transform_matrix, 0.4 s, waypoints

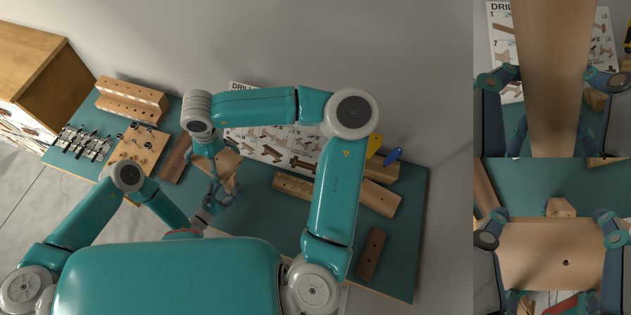R 363 -72 356, 2 0 -100, -99 -12 -2, 124, tips 0 -68 124, 66 0 124, 0 70 123, -68 0 124. L 369 -96 121, 78 -62 0, -44 -56 70, 79, tips 0 47 123, 45 0 122, 0 -45 123, -48 0 123. Base. Camera 28 -166 1025, 44 4 -90, -4 -100 -7
right matrix: 0.121 -0.993 0.016 0.363 -0.993 -0.121 -0.001 -0.072 0.003 -0.016 -1.000 0.356; gripper: 0.124; thumb: 0.000 -0.068 0.124; index: 0.066 0.000 0.124; middle: 0.000 0.070 0.123; ring: -0.068 0.000 0.124
left matrix: 0.435 -0.442 0.784 0.369 0.551 -0.558 -0.620 -0.096 0.712 0.702 0.001 0.121; gripper: 0.079; thumb: 0.000 0.047 0.123; index: 0.045 0.000 0.122; middle: 0.000 -0.045 0.123; ring: -0.048 0.000 0.123
base: 0.000 0.000 0.000

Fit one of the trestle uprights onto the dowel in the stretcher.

right matrix: 0.111 -0.994 0.011 0.342 -0.994 -0.111 0.004 -0.075 -0.003 -0.011 -1.000 0.341; gripper: 0.109; thumb: 0.000 -0.015 0.121; index: -0.011 0.004 0.100; middle: -0.001 -0.013 0.101; ring: 0.013 0.004 0.102
left matrix: 0.435 -0.442 0.785 0.369 0.551 -0.558 -0.620 -0.096 0.712 0.702 0.001 0.121; gripper: 0.064; thumb: 0.000 0.005 0.109; index: -0.014 -0.005 0.084; middle: 0.008 0.015 0.084; ring: 0.006 -0.007 0.097
base: 0.000 0.000 -0.001
